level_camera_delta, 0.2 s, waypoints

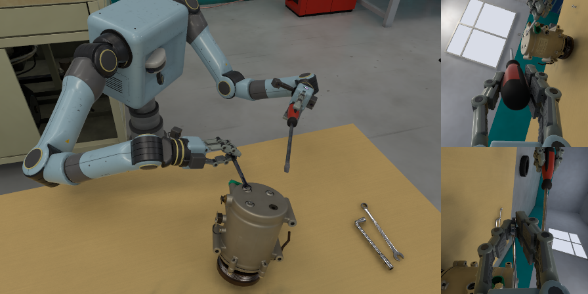R 41 624 696, 88 33 35, 26 -94 22, 5. L 217 607 853, -36 -15 -92, -28 96 -5, 30. Camera 824, 1 65 76, 100 -1 0

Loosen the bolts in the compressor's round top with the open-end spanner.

R500502500499500499495 L500502500500500500471
